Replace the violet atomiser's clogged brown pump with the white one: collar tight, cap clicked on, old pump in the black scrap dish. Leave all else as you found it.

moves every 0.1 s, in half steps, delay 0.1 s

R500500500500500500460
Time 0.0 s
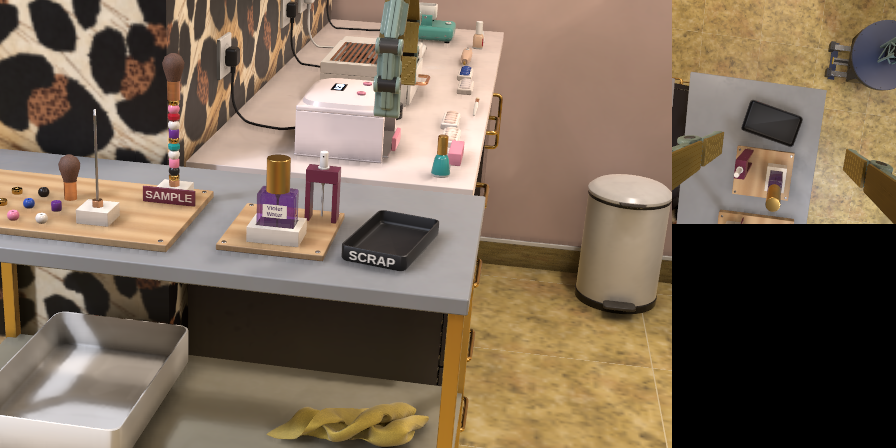C521 R524597630500600500482500402176e565441546

R491500501500500500460
R479500505500500500460
R454500509500500500460
R431500514500500500460
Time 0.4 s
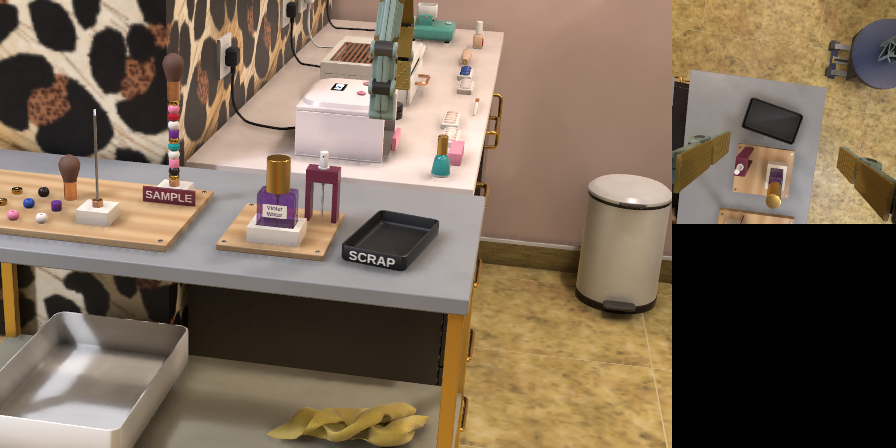C521 R521597631500600500482500402155e564442546

R411504517500500500460
R400508520500500500460
R400516520502500501460
R400524518502498501460
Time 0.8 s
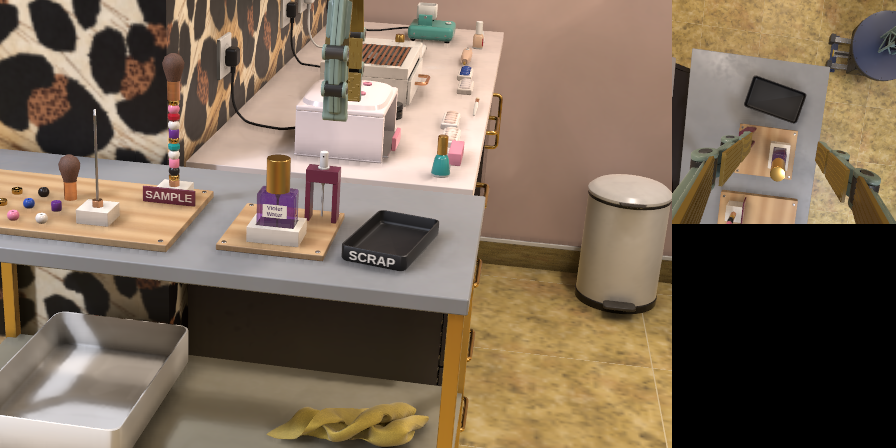C521 R500598635501600499482499402090e551452550

R411542517501498503466
R424564516
R449582512
R473590505
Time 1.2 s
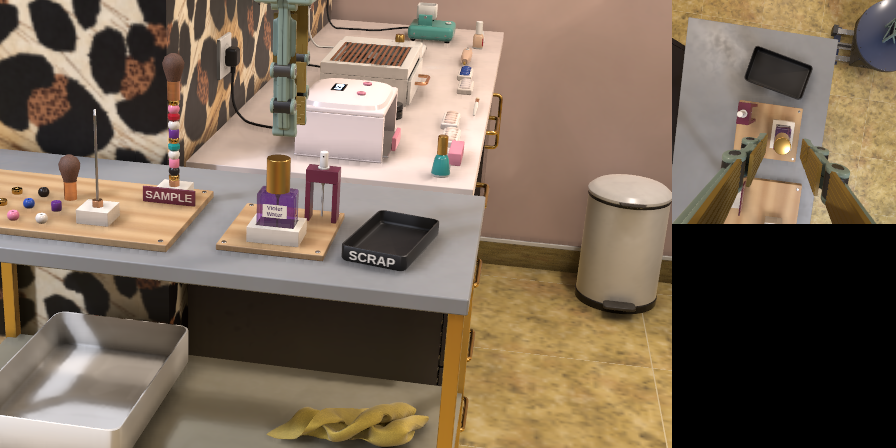C521 R485610638502600499483499402056e539465555

R493580502
R500564500
R502540501
R502526501
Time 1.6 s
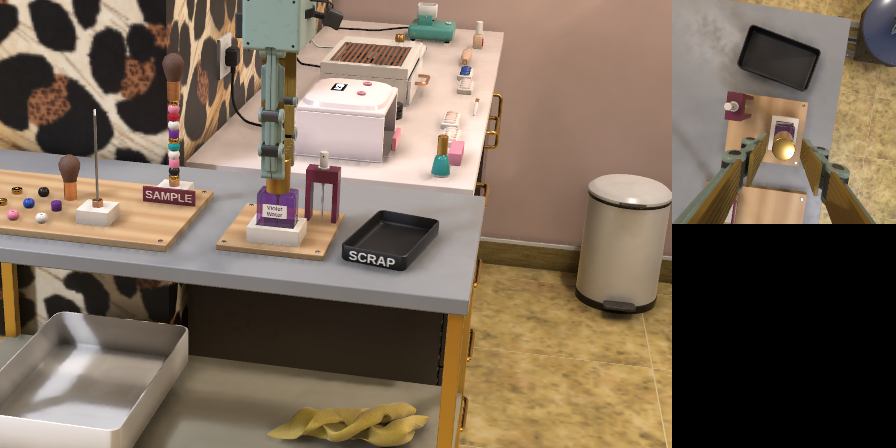C521 R483623638501600499483499402056e537471558

R500514500
hold
R500500500
hold
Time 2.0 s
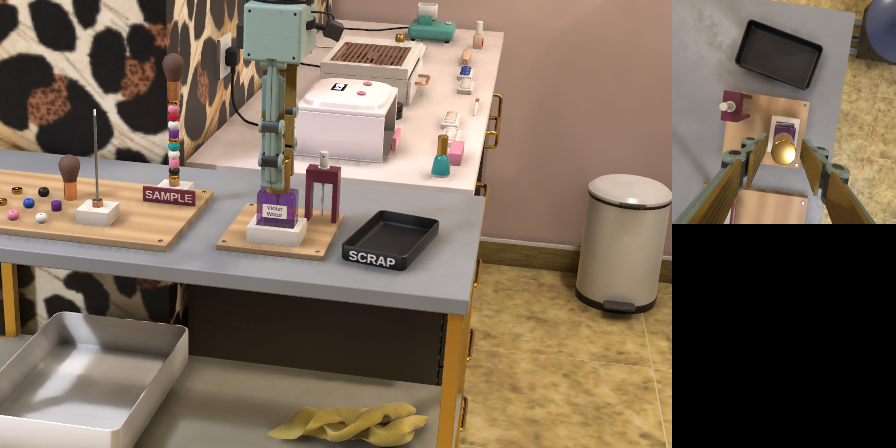C521 R483625638500600500483500402056e537472559

hold
R502500501
R502500501500500500460
R502500501500500500460
R502500501500500500460
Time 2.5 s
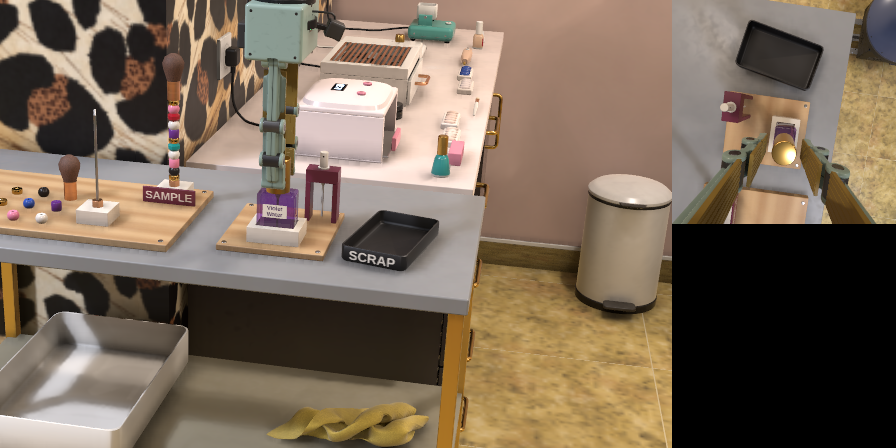C521 R484625639500600500483500402050e537472559

R500500500500500500460
R500500500500500500463
hold
hold
R499500497504500499500
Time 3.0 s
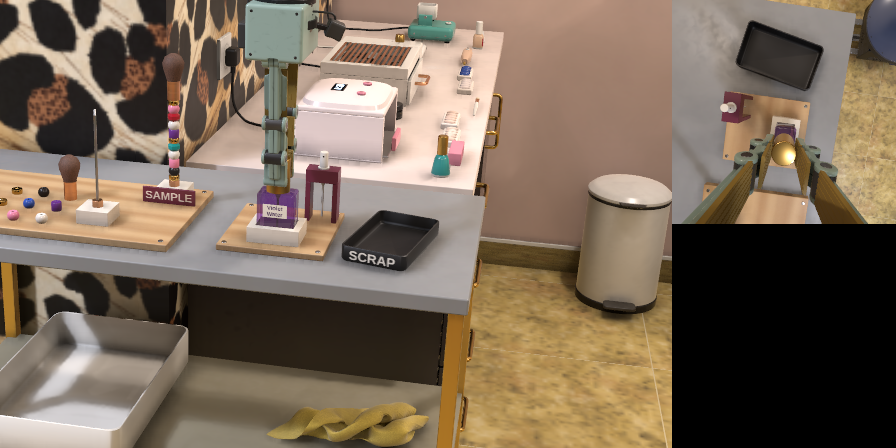C521 R484625639500600500483500402034e537472559

R498500493509500499500
R498498489511500498500
R497498490510500497500
R498496493505500498500
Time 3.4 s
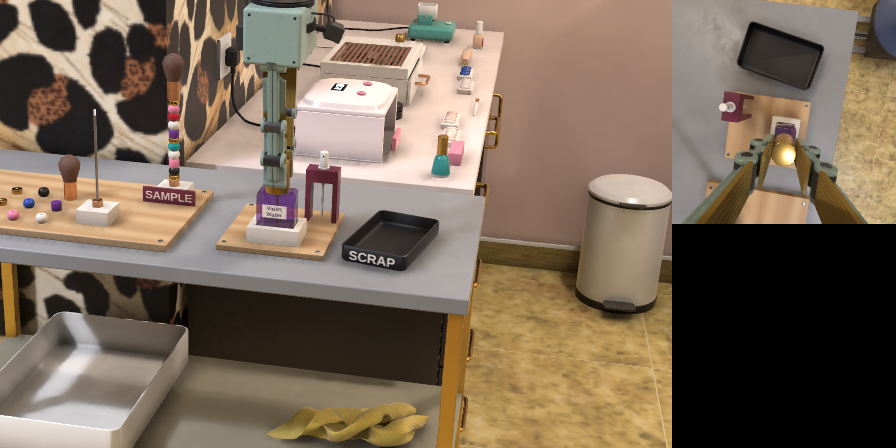C521 R484625637501600507482507402034e536468555

R499492497503500499500
R501488498
R501490498
R502492501496500501500
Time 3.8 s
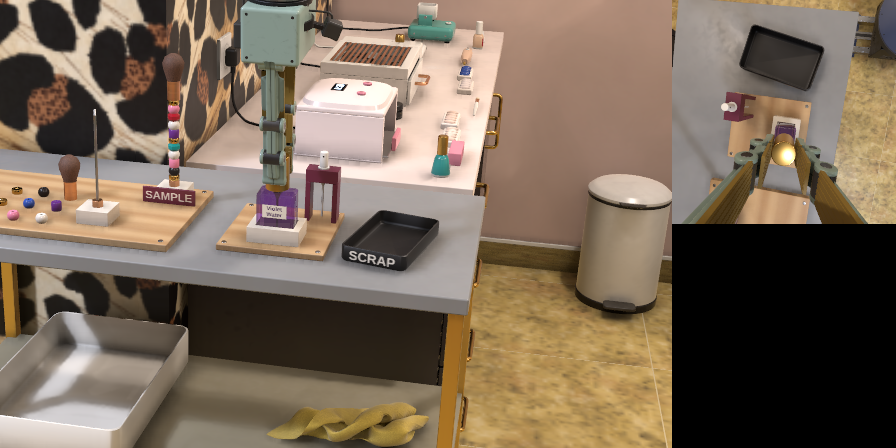C521 R484624637501600508483509402034e536467554

R501492504491500501500
R501494509489500502500
R503496510489500502500
R502496507
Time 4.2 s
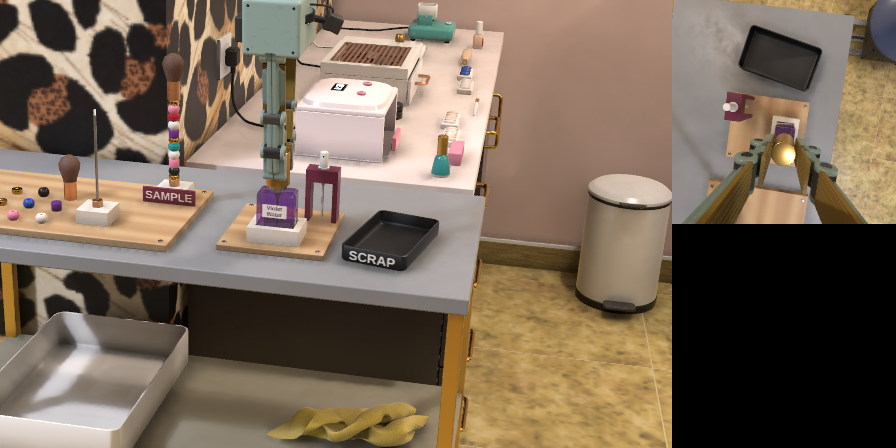C521 R484622638501600502483502402034e537469557

R501498504496500501500
hold
hold
R500498500502502501500
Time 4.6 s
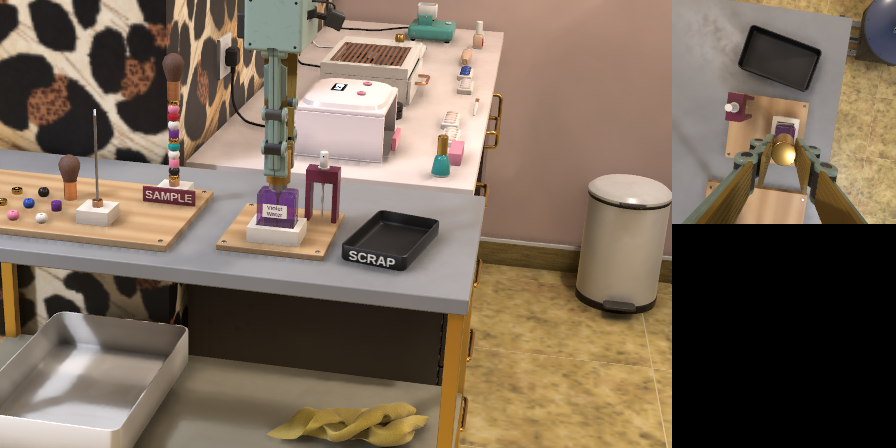C521 R484622639501600500483500402034e537470558

R500486500502508501500
R500470500500514500500
R500454500500524500500
R505446504498532499500
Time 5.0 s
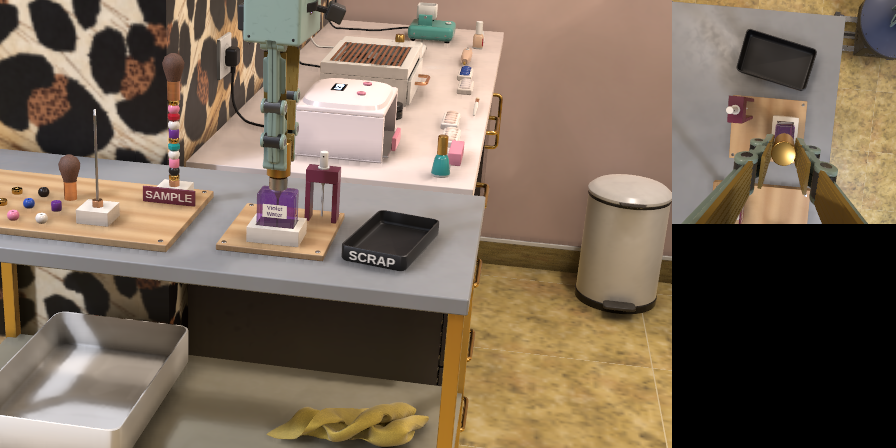C521 R484617639500600501473501404034e538467556

R524456523498536499500
R543476545498536499500
R562498564497536501500
R570512572499538502500
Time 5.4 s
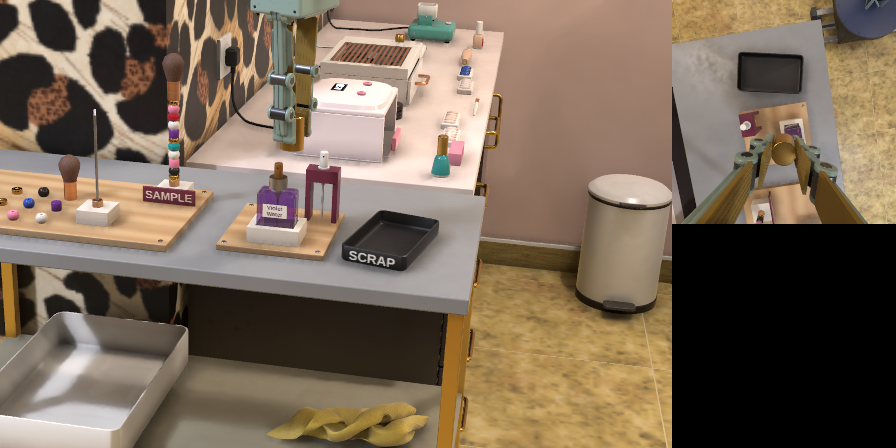C521 R492610646500600499449500414034e544467559

R574524577502538501500
R573534577503538499500
R570542572503538499500
R567552568503538499500
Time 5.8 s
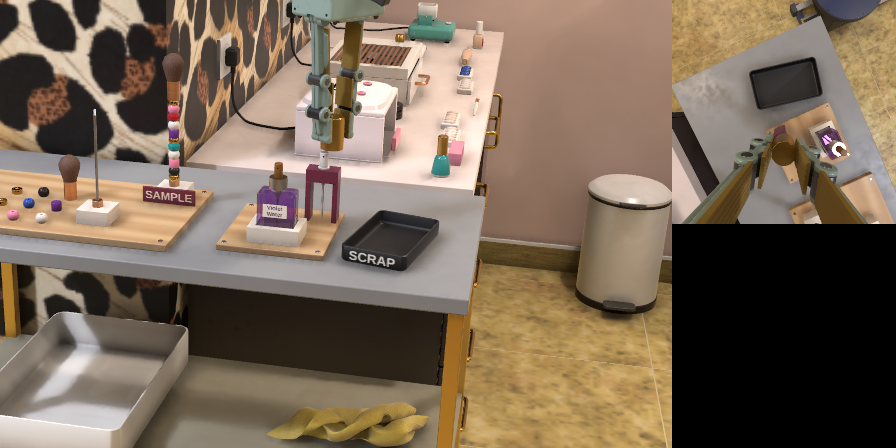C521 R507617662500600498427499432034e552475570

R562562564504538499500
R556574558504538499500
R545586546504538499500
R534590535504536499500
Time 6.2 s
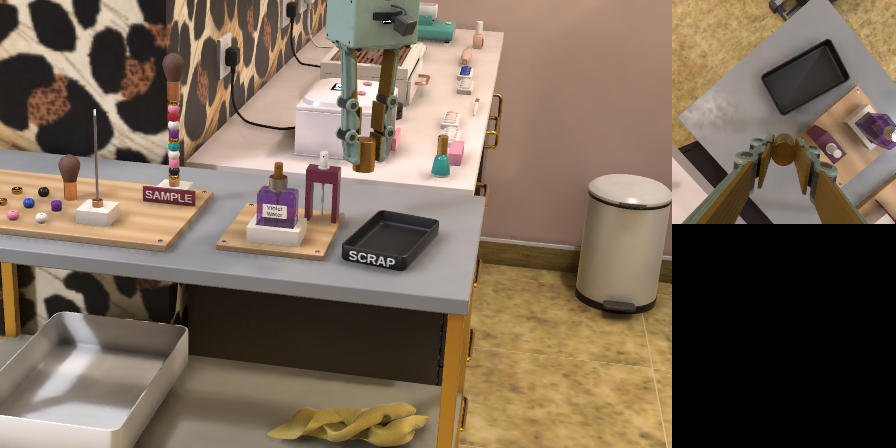C521 R518631674499600498411499454034e557488580

R519580519504536499500
R507562509504534499500
R501540503504524499500
R497526501503512499516
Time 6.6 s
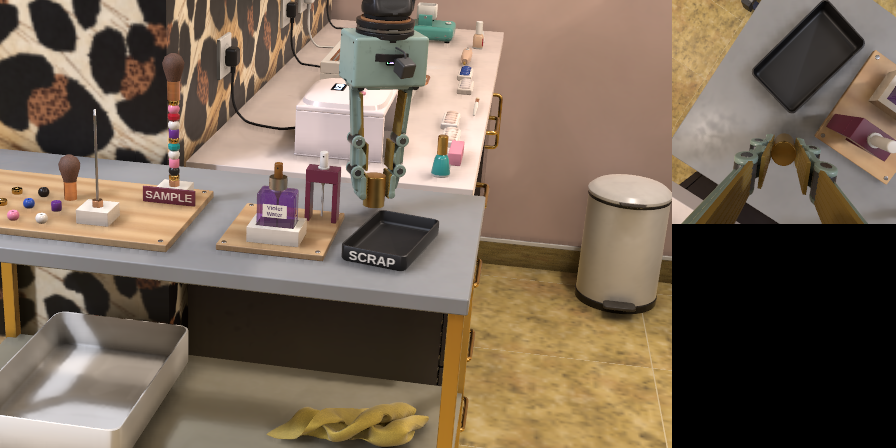C521 R521645676500600500403499476034e558497584

R498512499
hold
hold
hold
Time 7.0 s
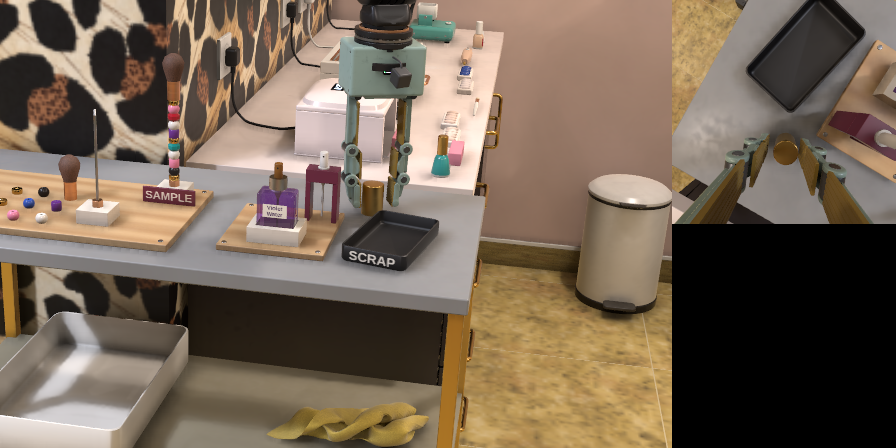C521 R521646677500600500403500478050e557497585

hold
hold
R500486500500506500500
R501466498500514500494
R499434497500522500500
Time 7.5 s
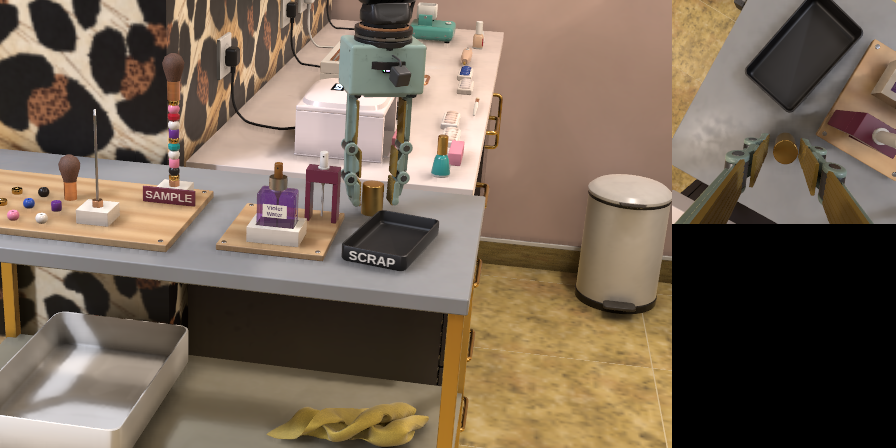C521 R521644676500600500402500482050e558495584

R494412494500528500500
R478404477500534500500
R459412460498536499500
R442430441498536499500
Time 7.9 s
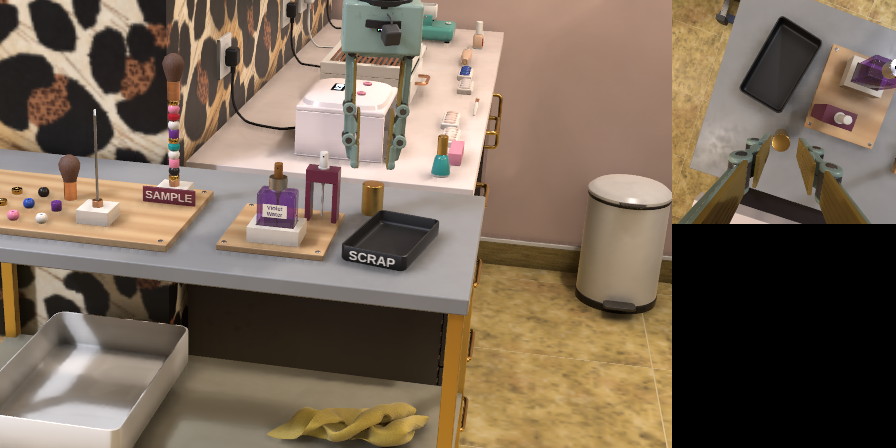C521 R517625672499600501400499505044e557482577

R435446432498536499500
R429458426498538499500
R425468425496538499500
R422478421496538499500
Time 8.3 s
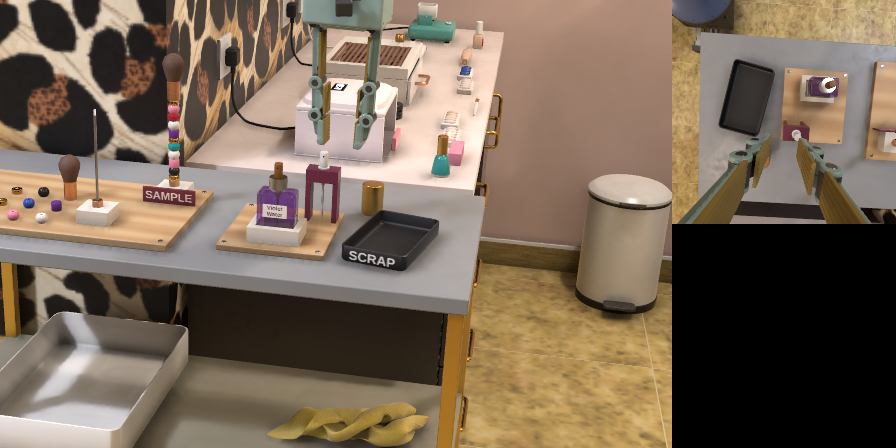C521 R503616657500600502405499532044e550471566

R422486421496538499500
R425498425497538501500
R433510432497538501500
R453524452497536501500
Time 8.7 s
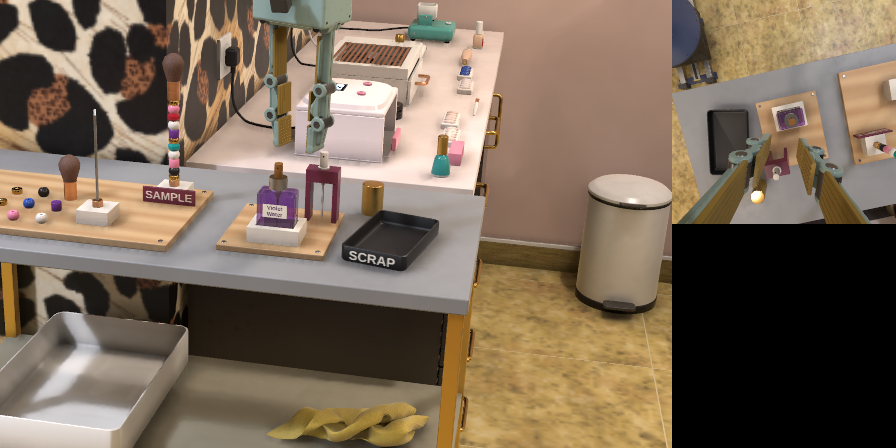C521 R489615644500600501416499554044e543467559

R473540474497534501500
R492552493497532501500
R499550497497530501500
R500538500499524502500
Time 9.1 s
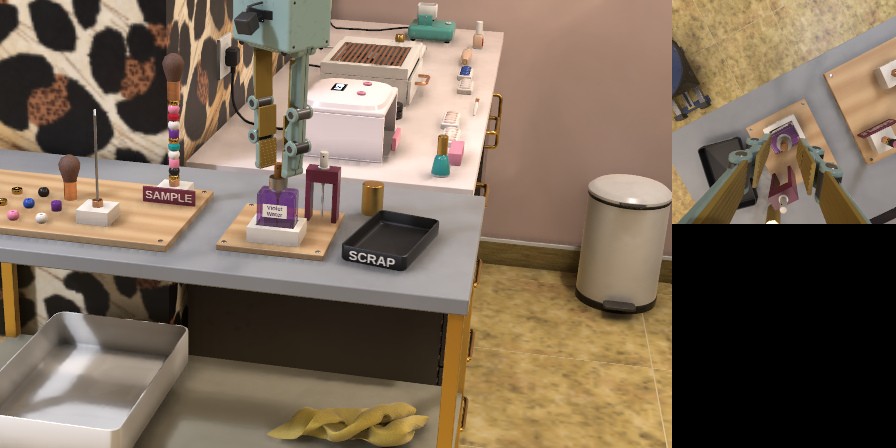C521 R484624639501600500433500575044e537471558

R500524500499516502500
R500510500
hold
hold
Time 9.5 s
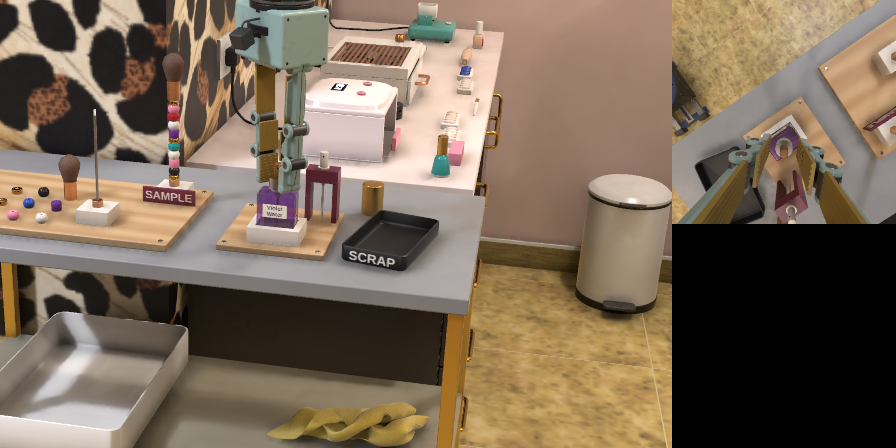C521 R484628639500600500439500579044e536473559

hold
R500500500500500500460
R500500500500500500460
R500500500500500500460
hold
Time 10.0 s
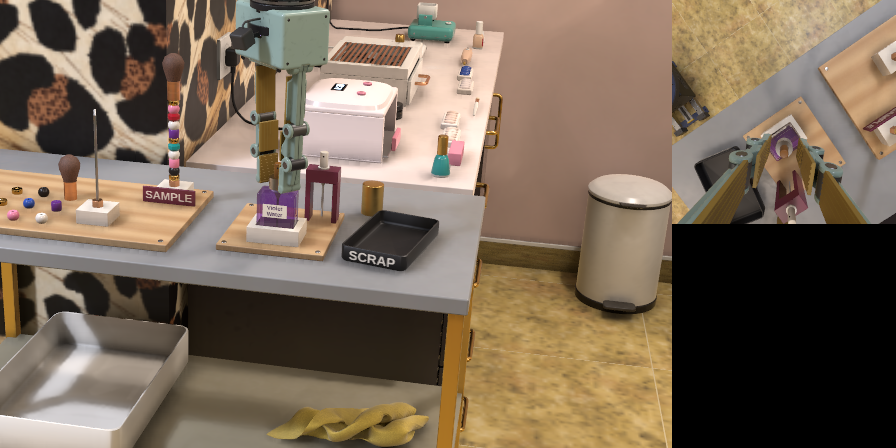C521 R484627639500600500439500579032e536473559

R500500500500500500468
hold
R500500500500482500500
R500500500500450500500
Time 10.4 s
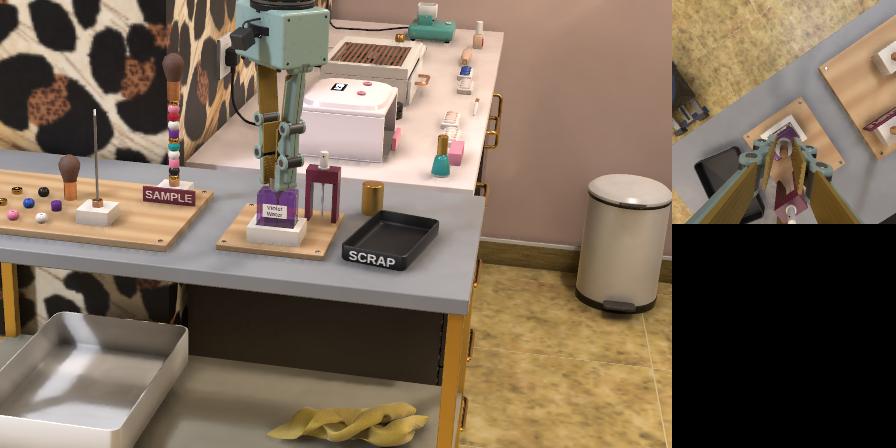C521 R484627638500600500436500577025e536473559

R500500500500424500500
R500500500500416500500
R500500500500416500500
R500500500500414500500
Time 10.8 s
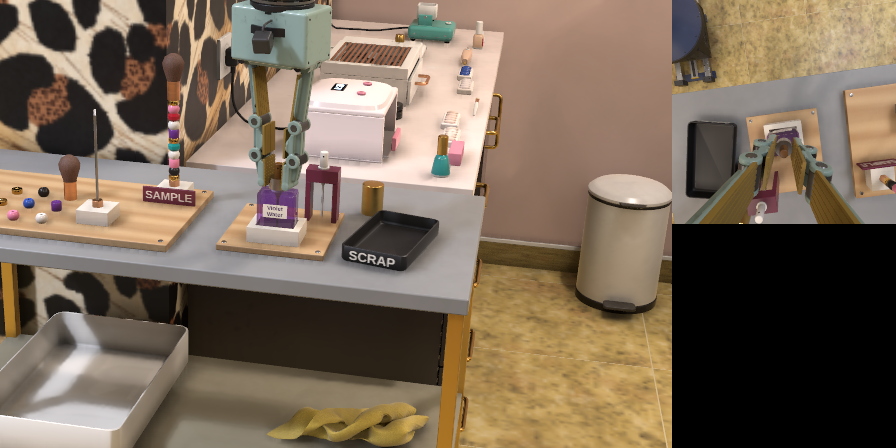C521 R484627638500600500404500529025e536473559

R500500500500414500500
R500500500500416500500
R500500500500416500500
R499500502500416500500
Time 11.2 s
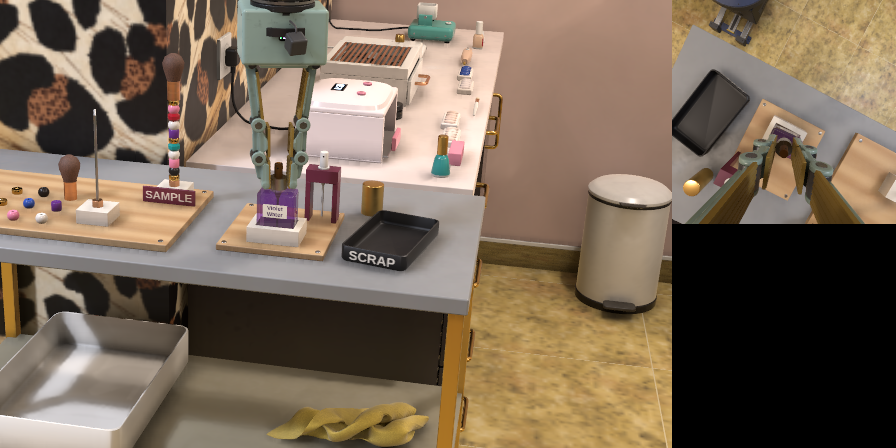C521 R484627638500600500405500469025e536473559

R499500502500416500500
R500500500500416500500
R500500500500416500500
R500500500500416500500
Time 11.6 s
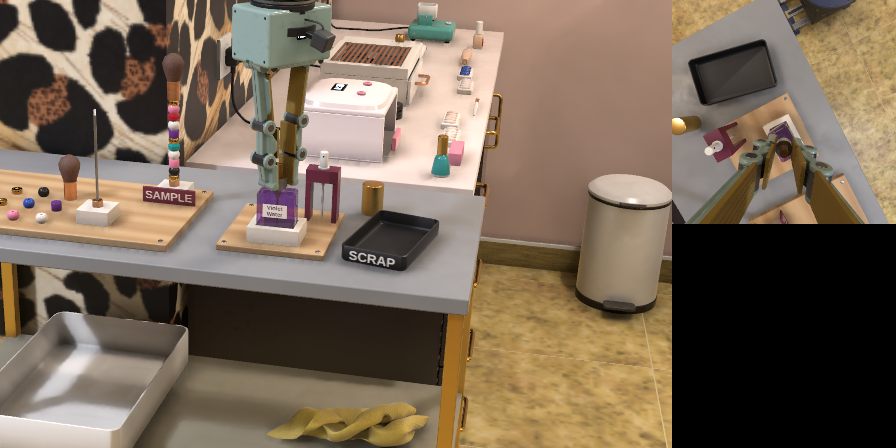C521 R484627638500600500440500420025e536473559

R500500500500414500500
R500500500500414500500
R500500500500416500500
R500500500500416500500
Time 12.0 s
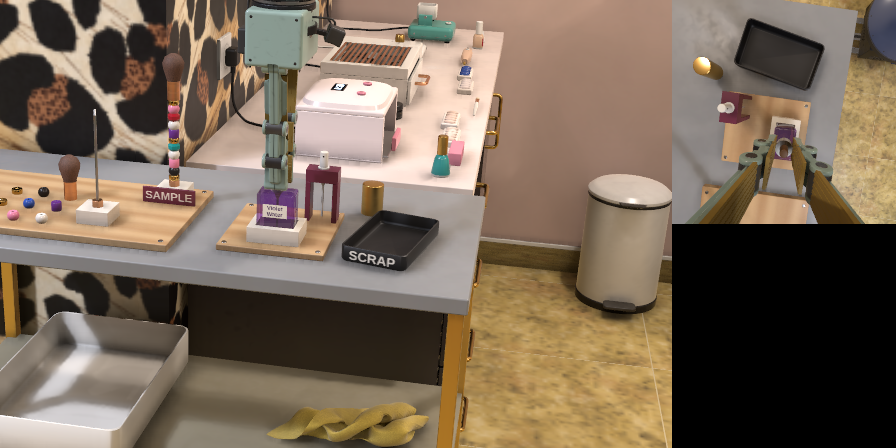C521 R484627639500600500497500400025e536473559

R500500500500416500500
R500500500500416500500
R498500499500414500500
R498500499500414500500
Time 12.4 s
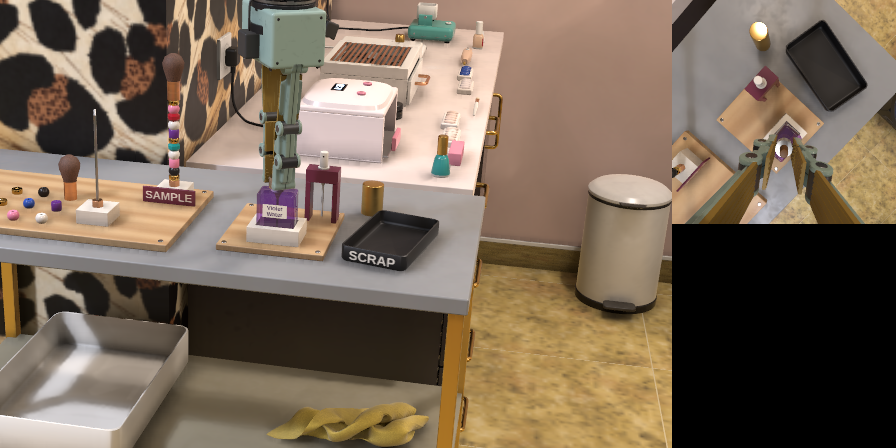C521 R484627639500600500555500417025e537473559

R500500500500416500500
R500500500500416500500
R500500500500416500500
R500500500500416500500
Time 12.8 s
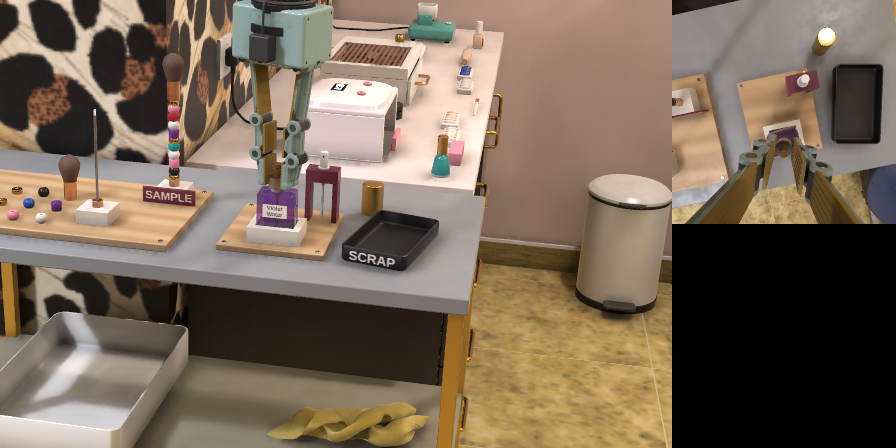C521 R484627639500600500593500464025e537472559

R500500500500416500500
R500500500500416500500
R501500498500418500511
R501500498500446500500
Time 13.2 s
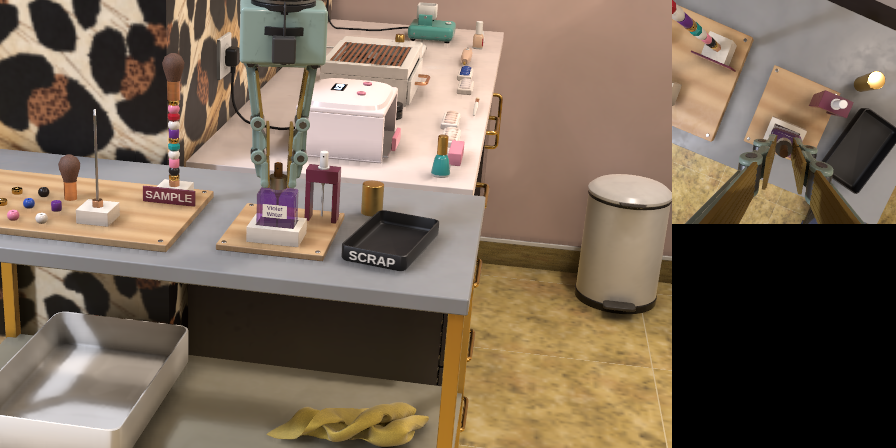C521 R484627639500600500597500523025e537472559

R501500498500478500500
hold
hold
R499500502
hold
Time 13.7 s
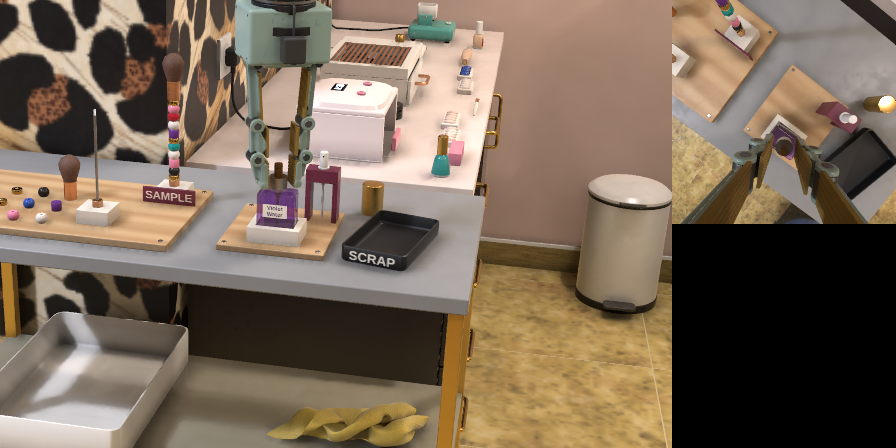C521 R484627638500600500595500533036e537472559

hold
hold
R500500500500534500500
R500500500500568500500
